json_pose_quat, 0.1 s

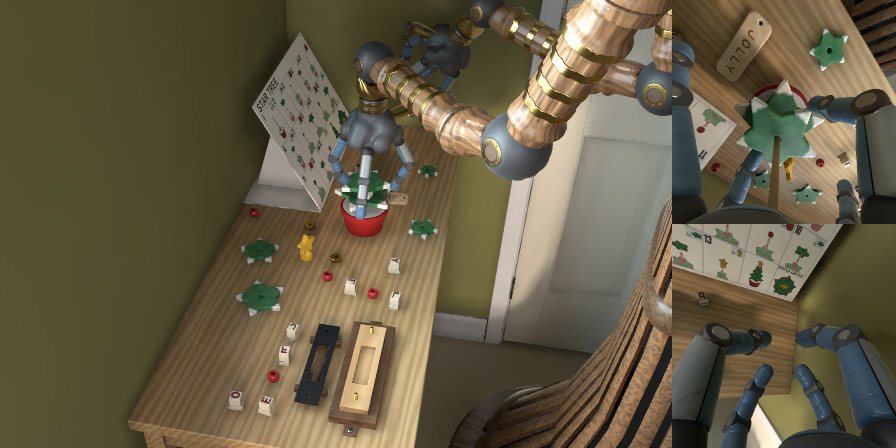R 597 -418 222, 59 -20 -78, -31 -95 1, 51, tips 0 -35 179, 35 0 179, 0 35 179, -35 0 179. L 574 -80 126, 0 1 -100, -97 -25 0, 87, tips 0 53 178, 132 0 168, 0 -53 178, -131 0 168. Base. Camera 68 1177 1034, 34 -72 -60, -91 -42 0
{"right": {"position": [0.597, -0.418, 0.222], "rotation": [0.055, 0.932, -0.149, 0.327], "gripper": 0.051, "thumb": [0.000, -0.035, 0.179], "index": [0.035, 0.000, 0.179], "middle": [0.000, 0.035, 0.179], "ring": [-0.035, 0.000, 0.179]}, "left": {"position": [0.574, -0.080, 0.126], "rotation": [0.003, -0.789, 0.614, 0.001], "gripper": 0.087, "thumb": [0.000, 0.053, 0.178], "index": [0.132, 0.000, 0.168], "middle": [0.000, -0.053, 0.178], "ring": [-0.131, 0.000, 0.168]}, "base": [0.000, 0.000, 0.000]}

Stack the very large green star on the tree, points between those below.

{"right": {"thumb": [0.000, -0.036, 0.179], "index": [0.035, 0.000, 0.178], "middle": [0.000, 0.036, 0.179]}, "left": {"position": [0.574, -0.081, 0.126], "rotation": [0.003, -0.789, 0.614, 0.000], "gripper": 0.072, "thumb": [0.000, 0.051, 0.178], "index": [0.131, 0.000, 0.169], "middle": [-0.001, -0.049, 0.178]}}
